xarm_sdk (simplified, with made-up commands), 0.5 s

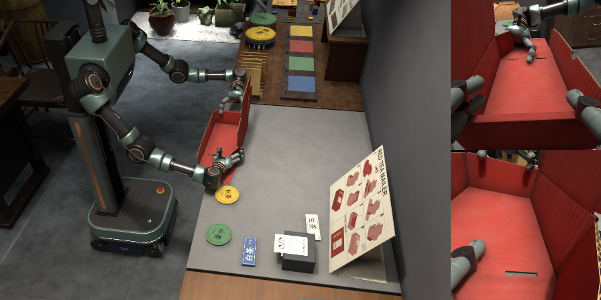R 611 -107 827, 20 96 -22, 95 -14 28, 89, tips 0 -53 145, 12 54 146, -12 53 147. L 584 115 890, -6 -95 -31, -99 10 -9, 89, tips 0 53 146, 12 -52 146, -12 -53 147. Base. Camera 795 -1454 2054, -11 74 -67, 99 14 -1
right.set_servo_cartesian([610.5, -107.0, 827.2, 128.1, -69.4, 131.8])
right.set_gripper_position(599)
right.move_thumb(0.0, -52.8, 145.5)
right.move_index(11.5, 53.5, 146.1)
right.move_middle(-11.5, 52.7, 146.6)
left.set_servo_cartesian([584.4, 115.0, 889.5, -163.2, -70.8, -111.6])
left.set_gripper_position(599)
left.move_thumb(0.0, 53.4, 145.6)
left.move_index(11.5, -52.4, 146.5)
left.move_middle(-11.5, -52.7, 146.8)
base.move(0.0, 0.0, 0.0)

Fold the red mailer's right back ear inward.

right.set_servo_cartesian([609.4, -106.9, 807.2, 127.6, -66.4, 131.7])
right.set_gripper_position(684)
right.move_thumb(0.0, -66.3, 143.6)
right.move_index(11.5, 51.9, 146.5)
right.move_middle(-11.5, 53.1, 146.7)
left.set_servo_cartesian([568.5, 64.3, 911.9, -171.3, -71.4, -107.3])
left.set_gripper_position(605)
left.move_thumb(0.0, 54.5, 145.1)
left.move_index(11.5, -52.8, 146.4)
base.move(0.1, 0.0, 0.0)
